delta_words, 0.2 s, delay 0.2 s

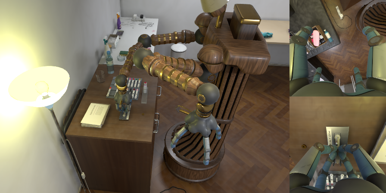R -154 1177 1161, 3 100 0, -64 2 77, 12, tips 0 -16 177, 15 1 177, 1 15 177, -16 -2 177. L 234 807 600, 1 100 0, -21 0 98, 195, tips 0 110 179, 110 0 179, 0 -110 179, -110 0 179. Base. Camera 2062, 0 67 74, 100 0 0

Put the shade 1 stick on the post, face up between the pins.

R right 1 down 9 tipaway 0 open 14t500491501i509499501m499509501r492502501 L right 0 tipaway 0 B500500500
